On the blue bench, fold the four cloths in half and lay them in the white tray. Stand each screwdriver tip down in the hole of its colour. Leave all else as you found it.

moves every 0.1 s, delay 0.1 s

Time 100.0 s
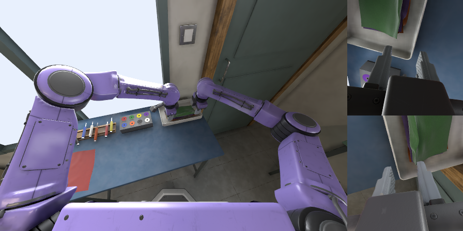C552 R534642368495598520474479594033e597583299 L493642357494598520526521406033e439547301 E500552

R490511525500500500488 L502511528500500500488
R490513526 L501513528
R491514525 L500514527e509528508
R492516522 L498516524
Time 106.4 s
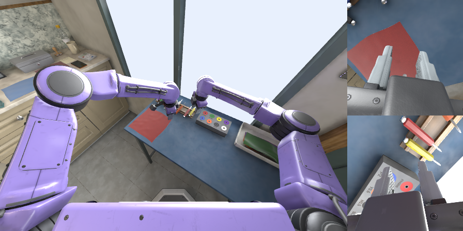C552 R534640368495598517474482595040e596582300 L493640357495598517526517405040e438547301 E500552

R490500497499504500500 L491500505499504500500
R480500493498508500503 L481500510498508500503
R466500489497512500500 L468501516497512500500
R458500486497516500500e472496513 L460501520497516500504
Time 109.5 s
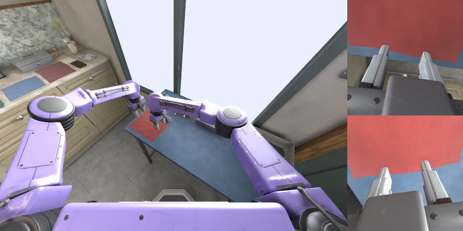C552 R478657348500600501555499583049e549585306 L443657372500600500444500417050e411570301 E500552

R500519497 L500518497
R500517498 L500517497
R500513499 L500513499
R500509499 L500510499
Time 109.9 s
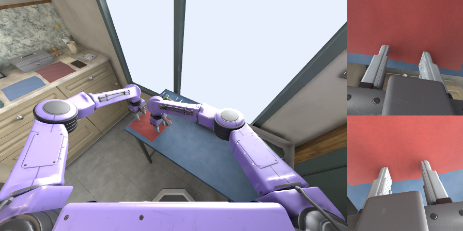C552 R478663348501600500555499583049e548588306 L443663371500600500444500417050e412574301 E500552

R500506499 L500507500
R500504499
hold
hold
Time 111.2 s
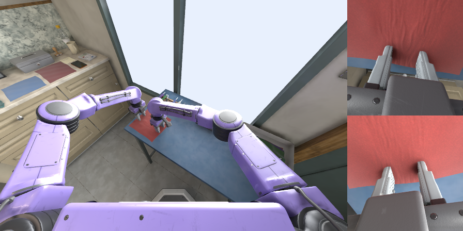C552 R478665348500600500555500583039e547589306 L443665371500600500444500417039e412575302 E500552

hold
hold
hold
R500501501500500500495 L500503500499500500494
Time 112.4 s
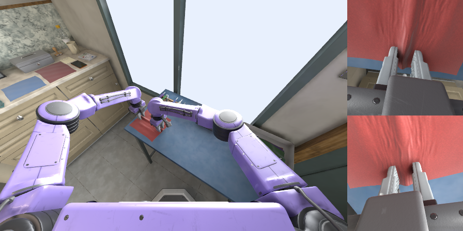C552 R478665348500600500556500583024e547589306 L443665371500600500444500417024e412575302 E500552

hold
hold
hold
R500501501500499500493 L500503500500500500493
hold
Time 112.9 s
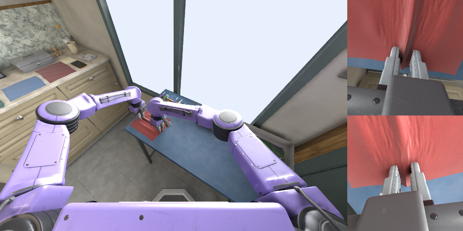C552 R478665348500600500556500583019e547589306 L443665371500600500444500417019e412575302 E500552

R500502500500500500500
hold
R500501500500500500495 L500503501499500500495
hold
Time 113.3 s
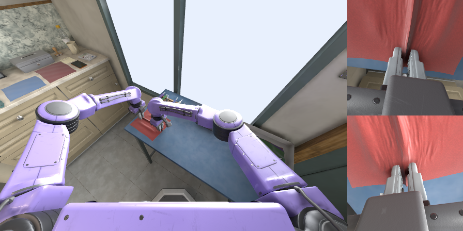C552 R478665348500600500556500583013e547589306 L443665371500600501444500417013e412575302 E500552

hold
hold
R500502501500500500495 L500503500500500500495
hold
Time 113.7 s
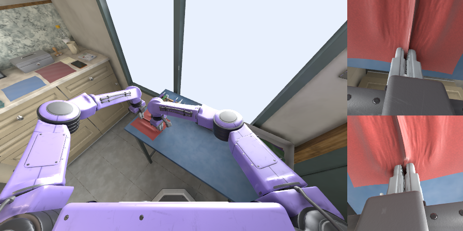C552 R478665348500600500555500583006e548589306 L443665371500600500444500417006e412575302 E500552

L499503500
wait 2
R500498501 L499500500
R500494501 L499496500
R500488500e504498501 L499489500
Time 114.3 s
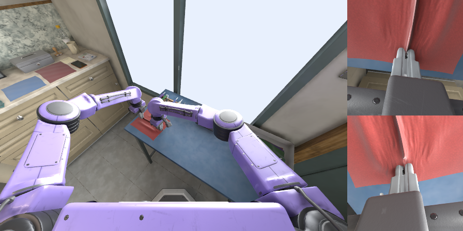C552 R478665348500600500555500583002e548589306 L443665371500600500444500417002e412575302 E500552

R500482499e504494502 L500482500
R500477499e505491502 L500476500
R501473500 L501473499
R501470500 L500469500501499500500
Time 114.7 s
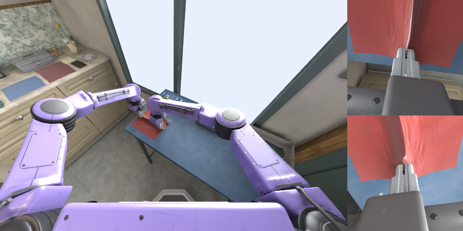C552 R478660347500600500555500583002e549586306 L443660371500600500444500417002e411572301 E500552

R501467500501499499500 L500466499501499499500
R503461499502498498500e505479503 L501461498502498499500
R505456498502497498500e508477503 L502457496502498498500
R507456498502497498500e510476501 L504456494502497498500
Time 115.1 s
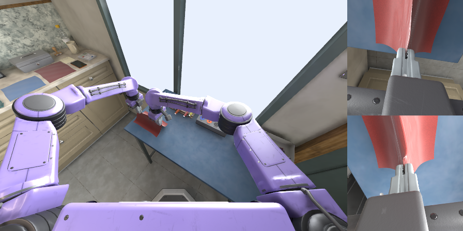C552 R478648347501600502554498584002e551580307 L443648371501600501445502416002e408565299 E500552

R510458498502496498500e512478501 L506458492502496498500
R514465498503492498500e516481501 L510465491503492499500
R520471499503488498500 L515471489503488499500
R529477502504484498500 L523476486504484498500e497482492
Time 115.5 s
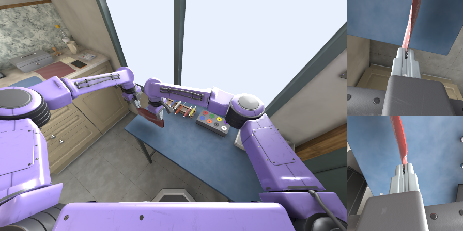C552 R482633347502600505550494587002e556572308 L445633368503600505450506414002e405556295 E500552

R538480504504483498500 L529479482504482498500e500481493
R544484505503483498500 L534483480504482498500e504480494
R546487505503484498500 L536487479503484499500e509481497
R541492504502487498500 L532492482502487499500
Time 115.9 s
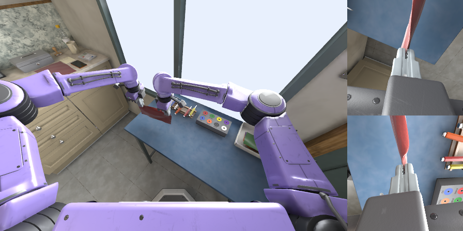C552 R493625348503599511532489594002e569568308 L454626363503599511469511406002e404549292 E500552

R532495504502490499500 L525495486502491499500
R518498502 L514498492501495499500
hold
L500500499
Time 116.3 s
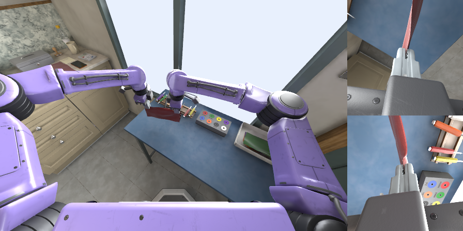C552 R505623350502599514519486597002e580568306 L464623358502599514481514403002e407545291 E500552

R500500500500500499500
hold
hold
hold
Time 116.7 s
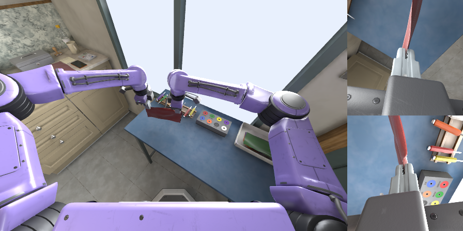C552 R506623349503599514518486597002e580568306 L464623357503599514482514403002e407545291 E500552

hold
B500500499
B500500492
B500500481
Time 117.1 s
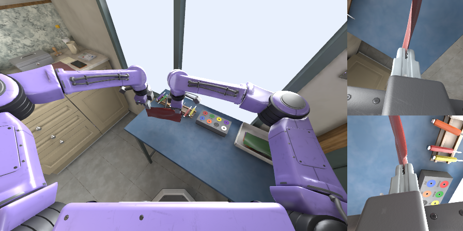C552 R506623349503599514518486597002e580568306 L464623357503599514482514403002e407545291 E500552

R502500500 L501500500 B500500469
L502500500 B500500458
L502500500 B500500448
R502500500 B500500439
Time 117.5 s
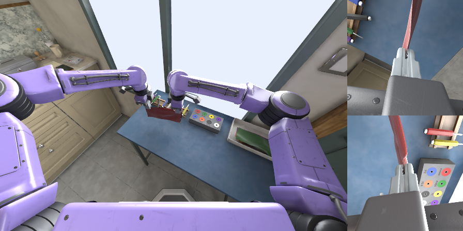C552 R506623349503599514518486597002e579568307 L464623357503599514482514403002e406545290 E500552

L501499500 B500500432
L501499500 B500500426
B500500421
L501500500 B500500418
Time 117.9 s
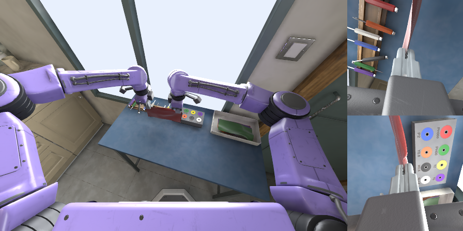C552 R506623350503599514518486597002e578568308 L465623357503599514482514403002e406545289 E500552

B500500417
R501499499 B500500418
B500500421
B500500425
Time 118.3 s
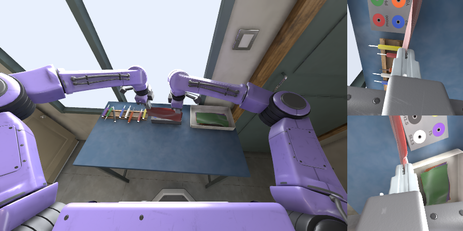C552 R506623349503599514518486597002e578568308 L465623357502599514482514403002e406545289 E500552

R500500500 B500500430
B500500437
B500500445
R499500499 B500500455
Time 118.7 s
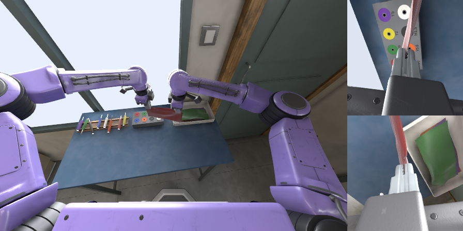C552 R506623350502599514518486597002e579568307 L465623357502599514482514403002e406545290 E500552

L498499499 B500500466
B500500477
R498499500 B500500488
L497500500
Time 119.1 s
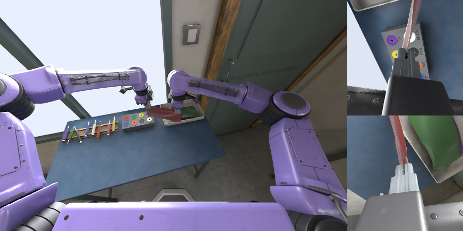C552 R506623349502599514518486597002e580568306 L464623357502599514482514403002e407545291 E500552

hold
hold
hold
hold
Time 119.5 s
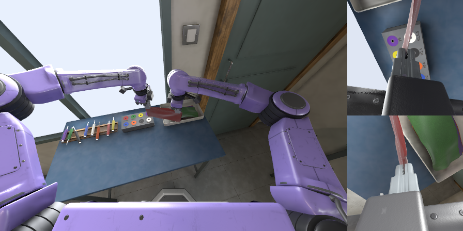C552 R506623350503599514518486597002e580568306 L464623357503599514482514403002e408545291 E500552

hold
R500500500
R501500502500499500500 L501500500500499500500
R507500507502497500500 L506500502502497500500
R514500515504495500500 L512500505503494500500
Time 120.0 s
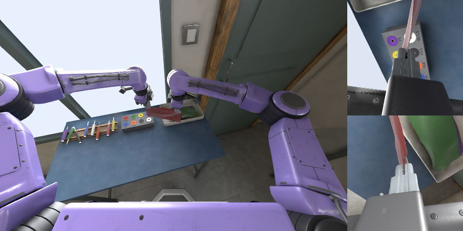C552 R506623350502599514518486597002e580568306 L464623357503599514482514403002e407545291 E500552

R521500524505492500500 L519500509505491500500
R525500531506489499500e515512496 L523500512507489500500
R527501535508487499500 L525500516508488500500
R526502537509486499500 L525500518509487500500
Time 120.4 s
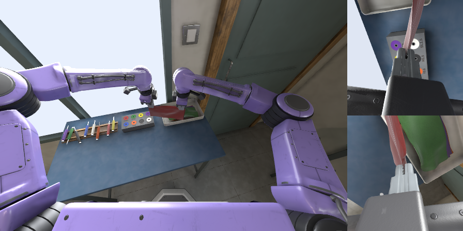C552 R512623357501598519509481598002e584570305 L470623360501598519492519402002e413543293 E500552

R525501539509486500500 L525501519509486500500
R524501540509487500500 L524502521509486500500
R524502541508489500500e506513498 L524502524508488500500e531505509
R523503543508491500500 L523502527507491500500
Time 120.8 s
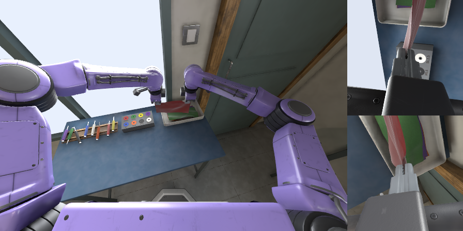C552 R521624371497596528492472596002e588574304 L478624367497596529508529405002e424541296 E500552

R522504546508492501500 L523503531507493501500
R520504546508493501500 L521505534508494501500
R517505543508494501500e492512502 L518506534508493501500
R512505538508494501500 L513507531508494501500
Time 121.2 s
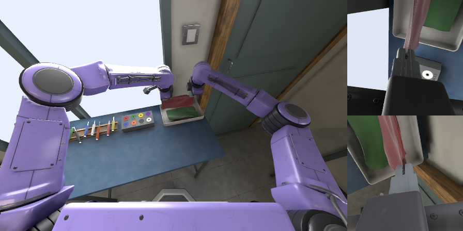C552 R528625386493593536483464592002e588578304 L487625377493593536517537408002e436546300 E500552

R506507530507496501500 L507508526506495501500
R501509524506497501500 L501510521505497501500
R498512519 L498512517
R497515515503499500500 L497515514503500501500
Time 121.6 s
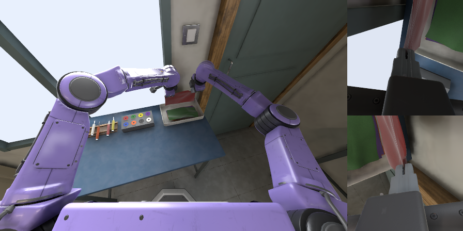C552 R531628398489590542478457587002e584581305 L490628387489590542522543413002e445552303 E500552

R498517512503500500500 L497517511
R498516508 L497517509502500501500
R499513505 L498514505
R499510502 L498510503
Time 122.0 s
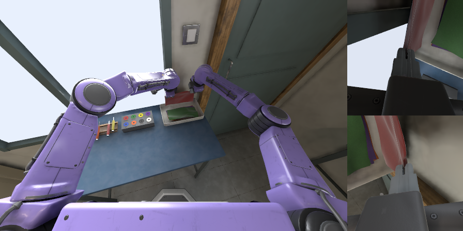C552 R530633402489589545477454586002e580583306 L490633391489589544522546414002e448557304 E500552

R499506501501500500500 L498506501501500500500
hold
hold
hold
